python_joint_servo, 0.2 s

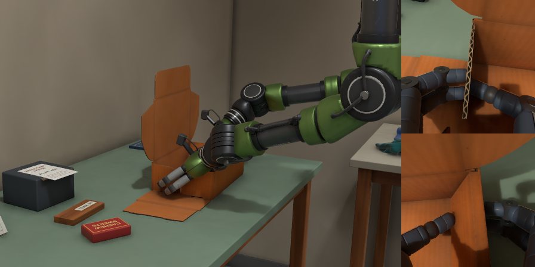R joints -6 -6 84 51 -51 57, 544 -112 25, 61 1 -79, 2 -100 0, 29, tips 0 -24 129, 12 23 131, -12 23 130. L joints -11 -10 80 63 -30 40, 538 116 14, 77 8 -63, 8 -100 -4, 0, tips 0 7 127, 12 -8 132, -12 -8 129. Torso joints 740. Base. Camera -48 1309 455, 37 -90 -22, -92 -39 3
right.servo_j([-0.109, -0.097, 1.472, 0.885, -0.882, 1.002])
right.gripper.move(0.029)
right.move_thumb(0.000, -0.024, 0.129)
right.move_index(0.012, 0.023, 0.131)
right.move_middle(-0.012, 0.023, 0.130)
left.servo_j([-0.188, -0.170, 1.402, 1.092, -0.526, 0.693])
left.gripper.move(0.000)
left.move_thumb(0.000, 0.007, 0.127)
left.move_index(0.012, -0.008, 0.132)
left.move_middle(-0.012, -0.008, 0.129)
torso.move(0.740)
base.move(0.000, 0.000, 0.000)

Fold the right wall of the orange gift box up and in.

right.servo_j([-0.103, -0.094, 1.467, 0.889, -0.885, 0.995])
right.gripper.move(0.026)
right.move_thumb(0.000, -0.023, 0.130)
right.move_index(0.012, 0.017, 0.130)
right.move_middle(-0.012, 0.023, 0.131)
left.servo_j([-0.187, -0.170, 1.395, 1.119, -0.521, 0.662])
left.move_thumb(0.000, -0.001, 0.123)
left.move_index(0.012, -0.002, 0.129)
left.move_middle(-0.012, 0.003, 0.121)
